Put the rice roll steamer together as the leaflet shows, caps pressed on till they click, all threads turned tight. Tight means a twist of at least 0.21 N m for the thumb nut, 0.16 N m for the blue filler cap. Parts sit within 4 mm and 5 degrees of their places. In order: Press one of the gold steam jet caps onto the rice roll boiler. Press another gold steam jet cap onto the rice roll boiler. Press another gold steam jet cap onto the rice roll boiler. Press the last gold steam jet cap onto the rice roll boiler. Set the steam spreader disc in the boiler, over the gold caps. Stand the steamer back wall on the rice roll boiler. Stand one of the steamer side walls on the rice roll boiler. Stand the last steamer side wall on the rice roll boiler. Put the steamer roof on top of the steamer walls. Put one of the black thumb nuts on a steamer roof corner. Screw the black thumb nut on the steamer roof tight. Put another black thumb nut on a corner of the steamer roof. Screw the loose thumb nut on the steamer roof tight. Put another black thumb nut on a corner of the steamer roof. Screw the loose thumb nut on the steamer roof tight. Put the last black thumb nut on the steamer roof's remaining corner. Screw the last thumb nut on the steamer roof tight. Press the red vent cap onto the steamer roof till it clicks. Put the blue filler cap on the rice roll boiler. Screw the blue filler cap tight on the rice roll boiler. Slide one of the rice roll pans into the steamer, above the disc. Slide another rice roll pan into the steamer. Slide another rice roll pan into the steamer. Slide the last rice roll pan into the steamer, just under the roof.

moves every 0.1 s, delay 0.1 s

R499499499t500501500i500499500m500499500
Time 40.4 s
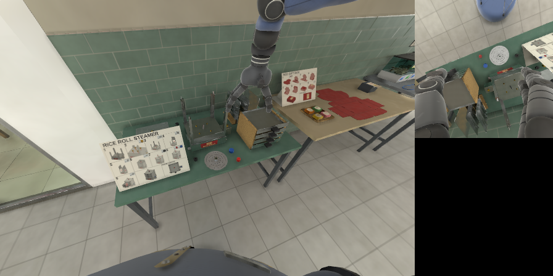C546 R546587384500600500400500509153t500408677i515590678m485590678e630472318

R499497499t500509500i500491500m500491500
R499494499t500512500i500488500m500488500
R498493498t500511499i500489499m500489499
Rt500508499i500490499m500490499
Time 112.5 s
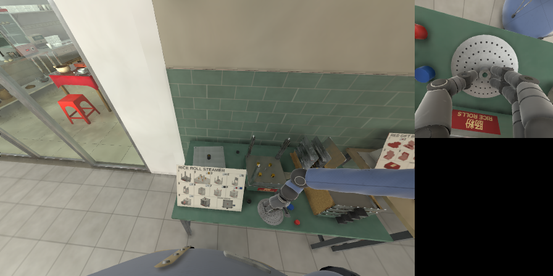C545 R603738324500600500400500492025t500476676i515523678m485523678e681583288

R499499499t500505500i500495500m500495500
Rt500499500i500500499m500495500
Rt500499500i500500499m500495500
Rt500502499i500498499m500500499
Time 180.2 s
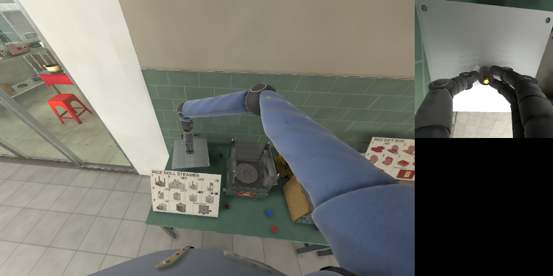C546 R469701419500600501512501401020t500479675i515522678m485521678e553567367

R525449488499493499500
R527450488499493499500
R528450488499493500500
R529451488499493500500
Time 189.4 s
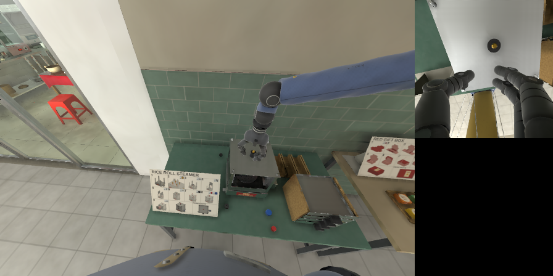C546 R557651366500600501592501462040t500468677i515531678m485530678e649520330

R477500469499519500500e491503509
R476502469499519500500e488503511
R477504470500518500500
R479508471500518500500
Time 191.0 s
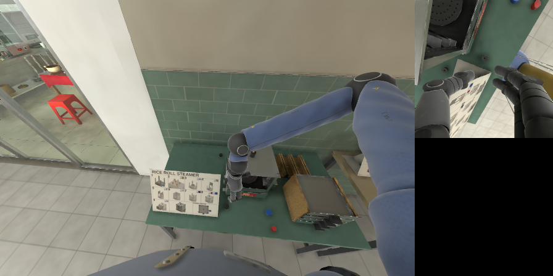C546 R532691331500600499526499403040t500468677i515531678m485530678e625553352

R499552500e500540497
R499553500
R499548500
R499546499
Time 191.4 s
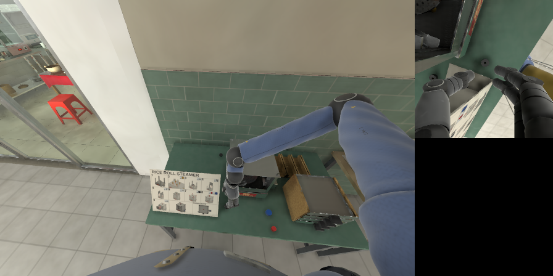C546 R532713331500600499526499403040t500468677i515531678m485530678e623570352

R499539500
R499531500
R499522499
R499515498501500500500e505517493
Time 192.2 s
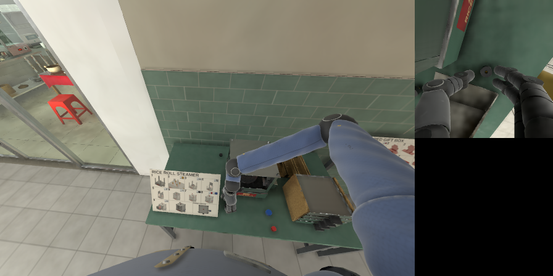C546 R532732331500600500526500403040t500468677i515531678m485530678e623589348

R499506498
R500513498
R500516497
R500513498
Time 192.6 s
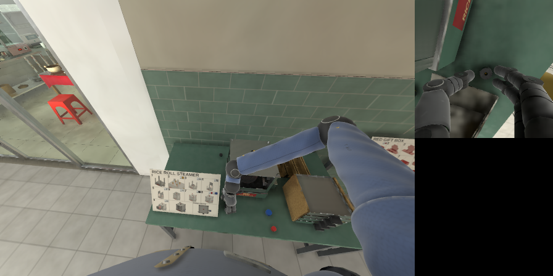C546 R532736331500600500526500403040t500468677i515531678m485530678e623591347

hold
R499501499
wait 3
Rt500509500i500491500m500491500
Rt500512500i500487500m500487500
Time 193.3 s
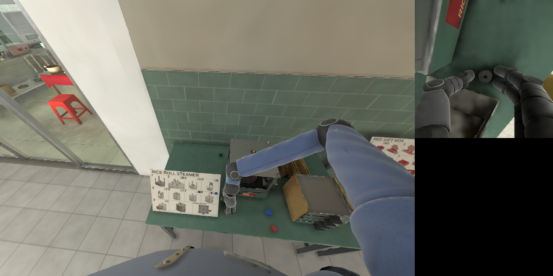C546 R532739330500600500526500403040t500468677i515531678m485530678e623593347

Rt500512500i500487500m500487500
Rt500503499i500496499m500497499
Rt500512495i500491496m500491496
Rt500523489i500483492m500483492
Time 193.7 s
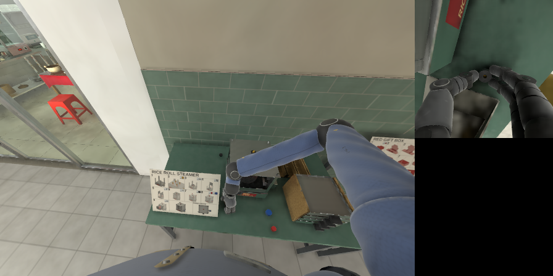C546 R532739330500600500526500403021t500478677i515521679m485521679e623593347

Rt500529485i500479490m500477490
Rt500527487i500480492
Rt500527487m500476490
hold
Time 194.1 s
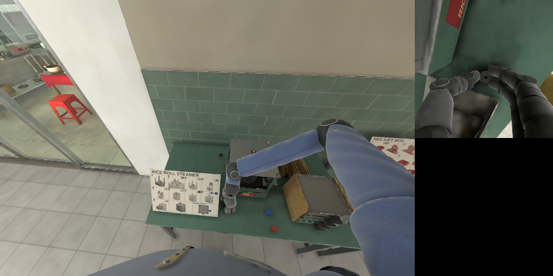C546 R532739330500600500526500403014t500482675i515516676m485520678e623593346

Ri500484494
hold
hold
R499490500t500525488i500486494m500474489
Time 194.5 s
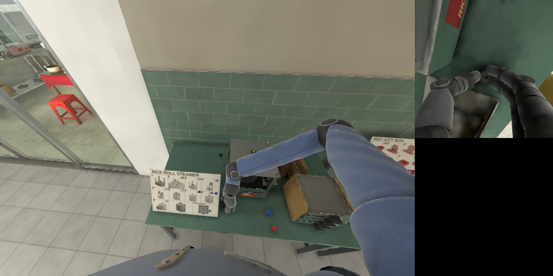C546 R532739330500600500526500403013t500482675i515514676m485521678e623593346

R499480500
R499469499
R499462499e506474504
R500455499e507467505
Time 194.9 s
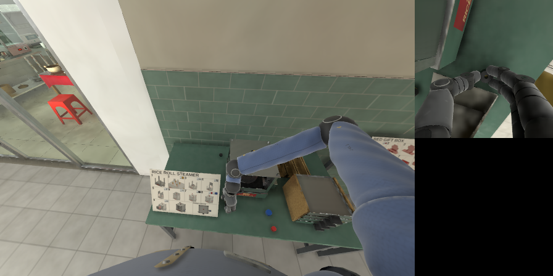C546 R532732330500600501526501403013t500482675i515514676m485521678e624589347

R499449499e506464505
R499446499e507460505
R499445499e505459504
R499445499e506460502
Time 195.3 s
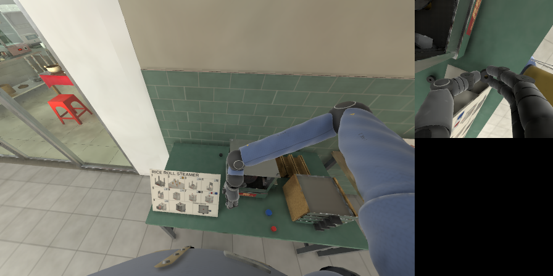C546 R532711330499600501526501403013t500482675i515514676m485521678e626574349

R499445499e505458501
R499445499e505456500
R499445499e505456498
R499446499i500487495m500473488e507458495
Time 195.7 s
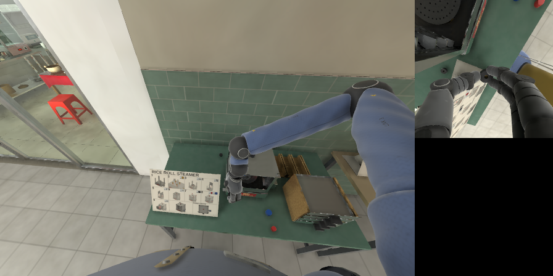C546 R532688330499600501526501403013t500482675i515514676m485521678e627556350

R499446501499498499500e509458493
R502453507499490499500e511462490
R504462512499480499500e512466489
R503475512499469500500e510477490
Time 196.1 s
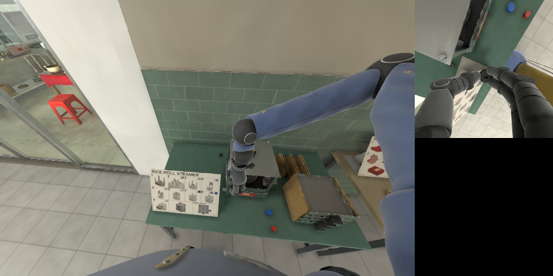C546 R533666332500600501532501405013t500482675i515515676m485521678e630538348

R502485511500461500500e509487492
R503492510500457500500e507493493
R503493510500456500500e508494493
R503493511500456500500e508493493
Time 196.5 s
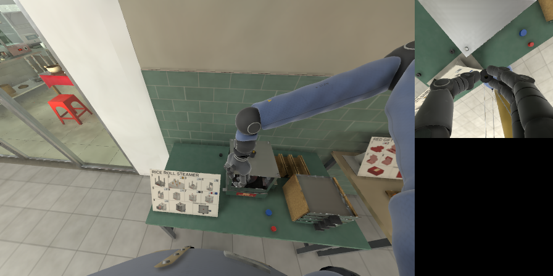C546 R535660337500600500575500434013t500482675i515515676m485521678e632531346

R504494512500456500500e508494493
R504495513500456500500e509495493
R504495513501456500500e507495494
R504495513501456500500e507495494
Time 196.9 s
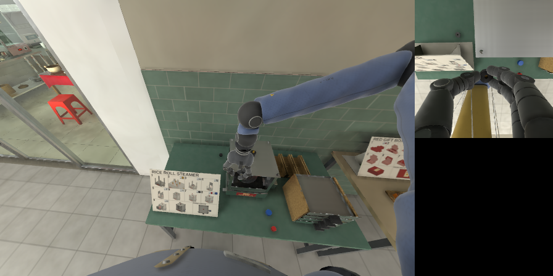C546 R537657342500600500600500492013t500482675i515515676m485521678e634528343

R504494513500456500500e506494494
R504495513500458500500m500472487e506496494
R503496513500461500500e506496495
R503499510500466500500e505498496
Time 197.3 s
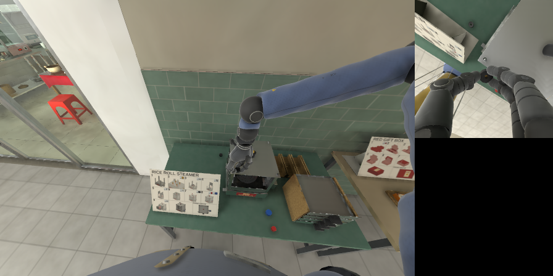C546 R539656348500600500585500553013t500482675i515515677m485521678e636525342

R502502507500473500500e505499497
R501503505501481500500e504502498
R500502504501487500500
R499501501500493500500
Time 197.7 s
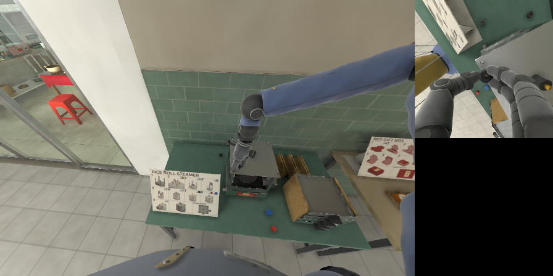C546 R541657352500600500557500582013t500482675i515515677m485521678e636524341

hold
hold
hold
R492502499
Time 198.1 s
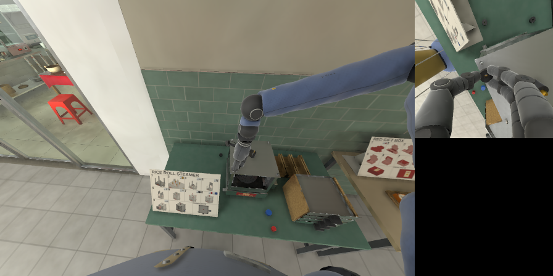C546 R541657353500600500552500586013t500483675i515516677m485519677e636524341

R486506499
R485509499
R489509499
R494508499
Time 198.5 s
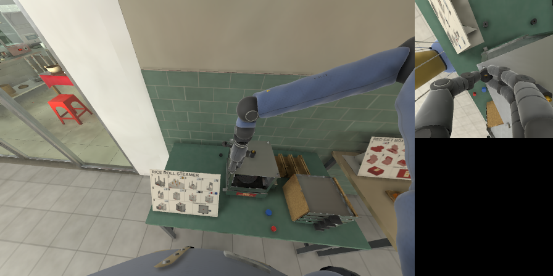C546 R537660353500600500552500586013t500483675i515516677m485519677e632526344

R498506499t500524489i500484493
R499505498
R499505498
R499508498
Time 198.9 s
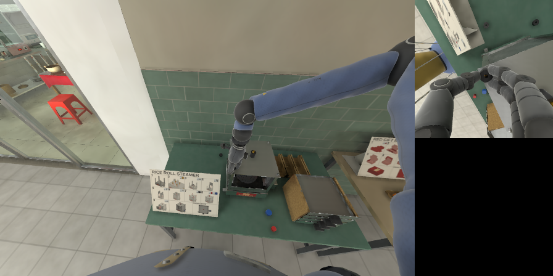C546 R535663353500600500552500586013t500482675i515517677m485518677e631529346

R500510498i500483493m500476489
Rt500526487i500480491m500480492
R500509498
hold
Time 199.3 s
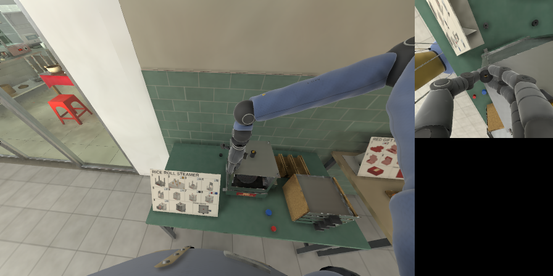C545 R535663354500600501552500586013t500482675i515518677m485518676e631529347

hold
R500504498
R500500497
R501500497
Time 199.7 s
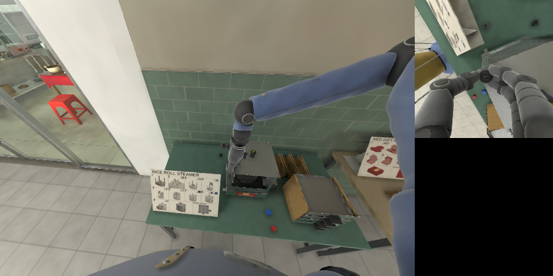C545 R535663354500600500552500586014t500482675i515519677m485518676e631529347

R501500497
hold
R501501497
R501501497
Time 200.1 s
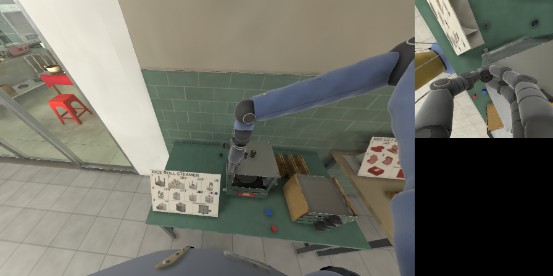C546 R536663353500600500552500586015t500482675i515520677m485519676e632529345

R501501497
R500502498t500521491i500481493m500482494
R499504498t500518492i500483493m500484494
R499505499t500521490i500480492m500481493
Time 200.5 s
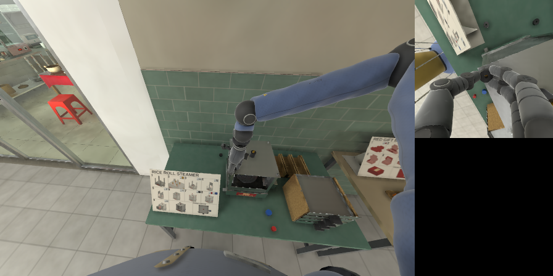C546 R536663352500600500552500586015t500482675i515520677m485519677e632530345

R499504499t500524488i500478491m500479491e501502500
R499502499t500520491i500482493m500483493
Rt500521491
Rt500520491i500483494m500484494
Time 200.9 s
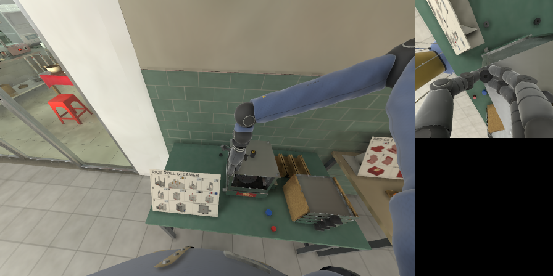C546 R536665352500600500552500586015t500481675i515519677m485518677e631530346

Rt500521491
R499500499500503500500t500524489i500481493m500481493
R498500499500518500500m500482493
R498500499500535500500t500522490i500483494m500483494
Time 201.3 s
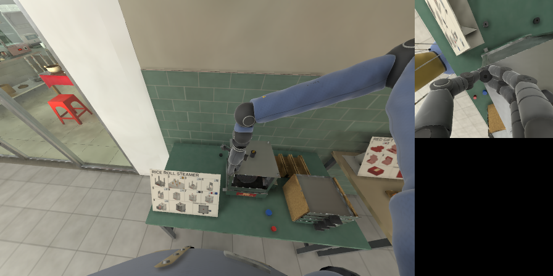C546 R536665352500600500555500583015t500481675i515519677m485518677e631530346

R498500500500545500500t500521491m500484494e503508499
R498500500499548500500t500520491i500484494
R498500500499549500500i500485495m500485494
R498500500500549500500t500519491e506509498
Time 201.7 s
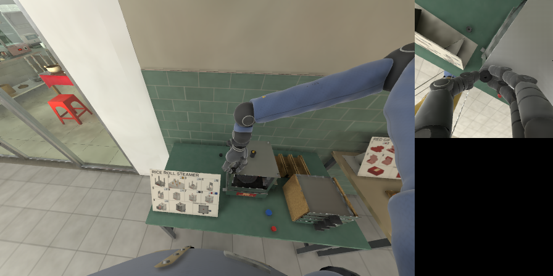C546 R536665353500600500594500534015t500481675i515519677m485518677e632533346

R499500500500549499500
R499500500500550500500i500486495
R499500500500549500500t500519492m500486495e505508498
R499500500500549500500
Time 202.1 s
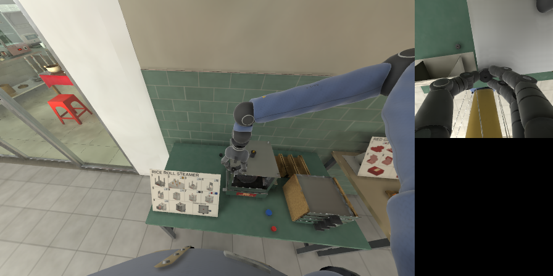C546 R536665353500600500593500464015t500481675i515519677m485518677e633536346

R499500500500549500500
R500500500500549500500e505509497
R500500500500550500500
R500499499500550500500
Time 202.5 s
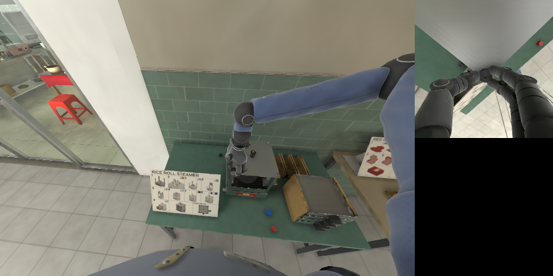C546 R536666354500600500547500412015t500481675i515519677m485518677e634539345

R500499499500549500500e505507497
R500500499500549500500
R500500499500549500500
R500499498500548500500e507508496
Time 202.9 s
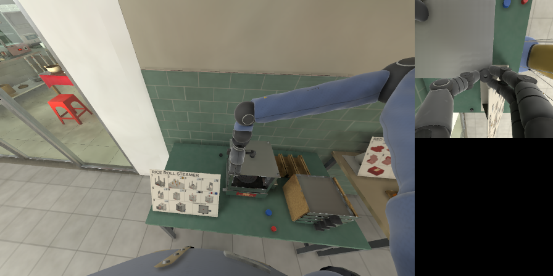C546 R536665354500600500477500403015t500481675i515519677m485518677e636541345

R500499498500549500500
R500499498500548500500
R499499498500548500500e503506498
R499499498500549499500
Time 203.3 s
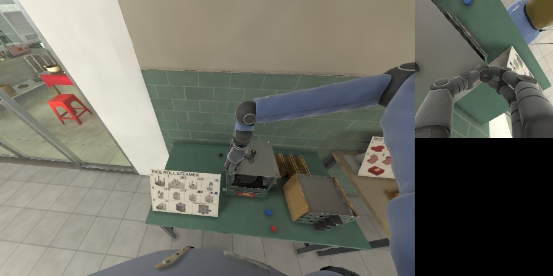C546 R537665354500600500419500441015t500481675i515519677m485518677e638544344

R499500498500549500500i500487496m500485494
R499499498500548500500e506509496
R499499497500548500500
R498499497500549500500e502504498
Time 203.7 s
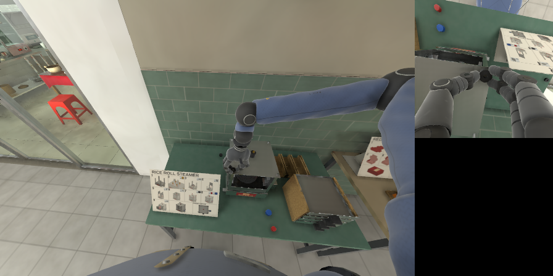C546 R537665353500600500400500508015t500481675i515519677m485518677e638547343

R498499498500548500500e501492499
R498499498500547500500e496485501
R498499498500544499500e496482502
R498499498500540500500e495481501
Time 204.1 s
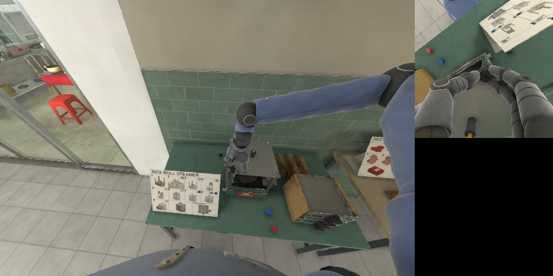C546 R537666353500600501429499570015t500481675i515519677m485518677e637545344

R498499498500530500500
R498499499499515500500
R499499499
hold
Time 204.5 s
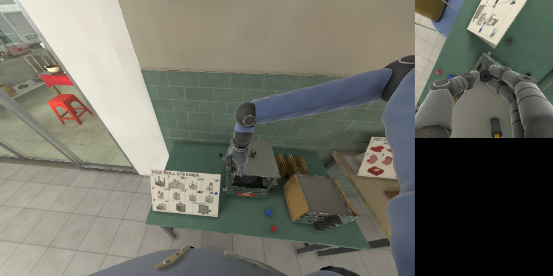C546 R537666353500600500457500590015t500481675i515519677m485518677e636540345

hold
R498498500500499500500t500510496i500493498m500492497
R498498501500498500500t500501500i500499500m500499500
R498498502500497499500t500499500i500502500m500502500
R498498501501494499500t500498500i500503500m500503500
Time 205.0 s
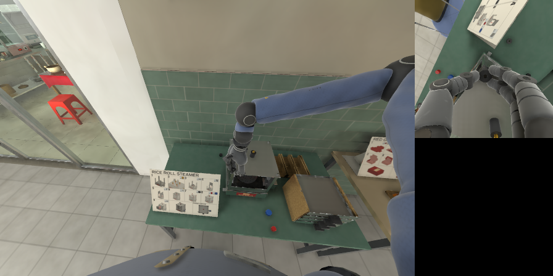C546 R537666353499600500456500590017t500479676i515519678m485518677e636540344

R498498500501479500500t500498499i500504500m500505500
R498499500500464500500t500497499i500505500m500506500e501495499
R499499500500455500500t500496500m500507501
R499498500500452500500t500496500i500503500m500504500e500493499
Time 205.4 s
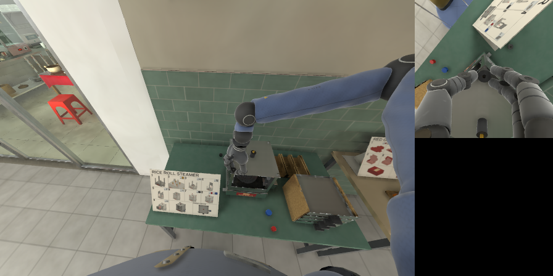C546 R537665353500600500432500573026t500475676i515523678m485522677e635538345

R499499498500451500500m500502501
R499499498500451500500t500499500e500494499
R499499499500451500500
R498498499500452500500t500501501e498493500
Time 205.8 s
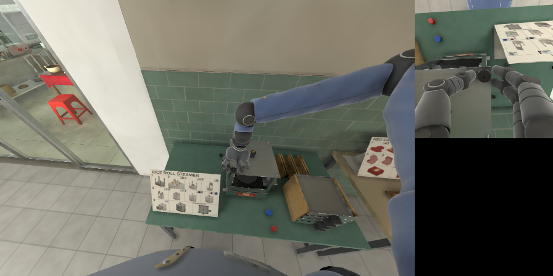C546 R537665353500600500401500511033t500471676i515526678m485527678e634535345

R498499499500451500500
R499499499500451500500e500494499
R499499499500451500500
R499498499500452500500e500493499
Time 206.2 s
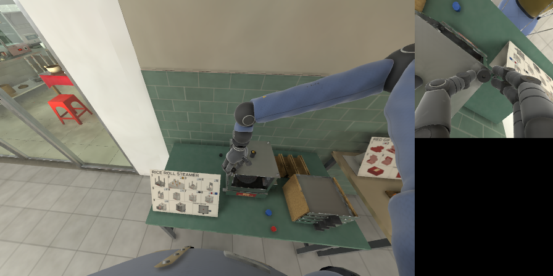C546 R537666353500600500418500443032t500472677i515526678m485527678e632532346

R499498499501452500500
R499499499501451500500e500493499
R499499499500451500500
R498499499500451500500e500493499
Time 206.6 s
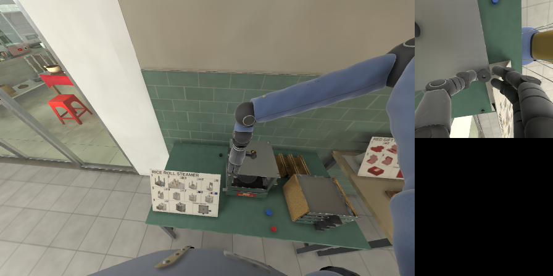C546 R537665353500600501474501403032t500472677i515526678m485527678e631529346

R498499499500451500500
R499499499500451500500
R499499499500451500500e499493499
R499499499500451500500
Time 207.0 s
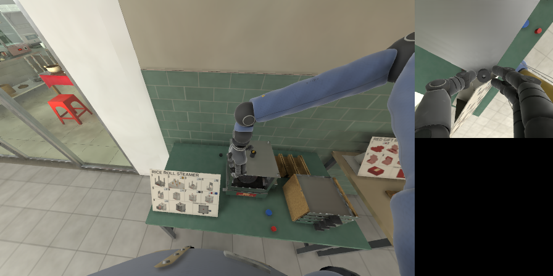C546 R537665353500600500544500410032t500472677i515526678m485527678e630526346

R498498498500451500500
R499498498500451500500e499493499
R499498499500451500500
R499499499500452500500e499492499
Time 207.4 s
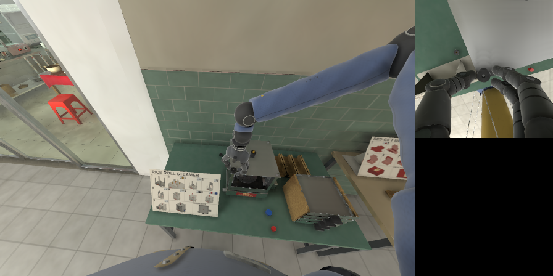C546 R537665353500600500592500462032t500472677i515526678m485527678e628523346

R499500499500451500500
R499499499500451500500e499493499
R498498499500451500500
R499498499500452500500e498492499
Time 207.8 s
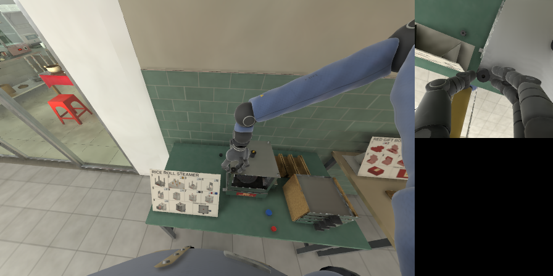C546 R537665353500600500595500531032t500472677i515526678m485527678e626519347

R499499499500455500500
R499499499500459500500
R499499499500471500500
R499498499500487500500e500497499
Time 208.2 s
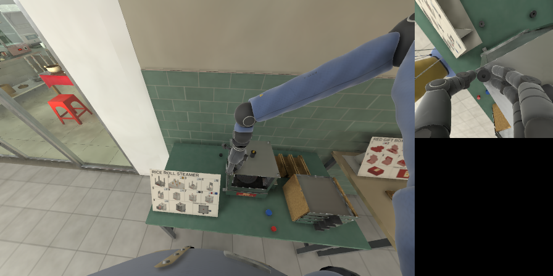C546 R537665353500600500556499583032t500472677i515526678m485527678e624516347

hold
hold
hold
hold
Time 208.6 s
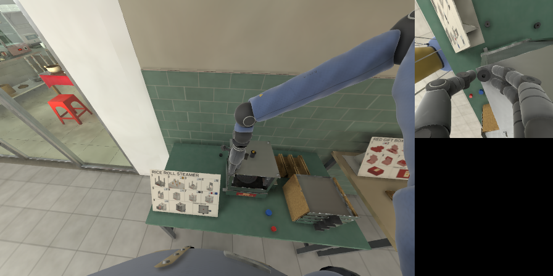C546 R537665353500600500546500589032t500472677i515526678m485527678e623515347

Rt500506500i500496501m500494500
hold
Rt500506500i500495500m500494500
R499499499t500500499i500494500m500494500
Ri500494500m500494500
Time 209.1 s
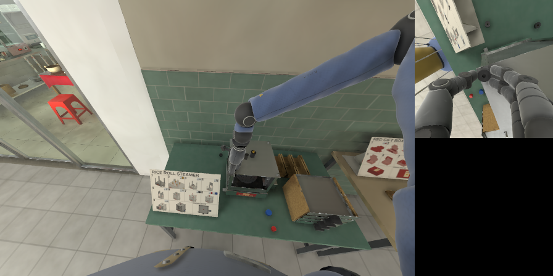C546 R537665353500600500546500589023t500476677i515522678m485521678e623515347

Ri500494500m500494500
Ri500500499m500494500
Rt500505498i500496498m500497498
Rt500513496i500490496m500492496
Rt500516494i500487495m500489495
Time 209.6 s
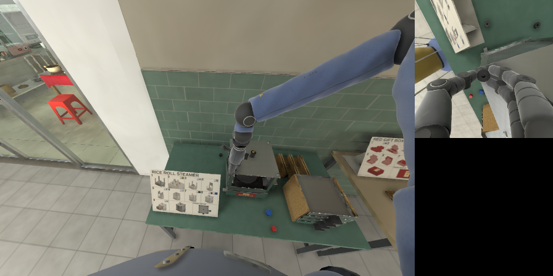C546 R537665353500600500546500589020t500475676i515518678m485516678e623515347

R499498499500504500500t500515495i500488496
R499498499500520500500
R499498499500537500500
R499498499500546500500t500515495i500487496m500489496e507509498
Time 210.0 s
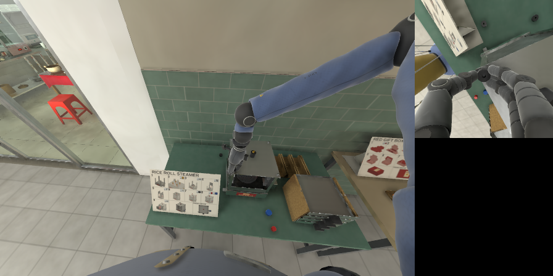C546 R537665353500600500562500579017t500477676i515517678m485515678e624516347

R499498499500549500500t500518493i500485495m500487495
R499498499500549500500t500521492i500484494m500485494
R499499499500550500500e508509498
R499498500500549499500
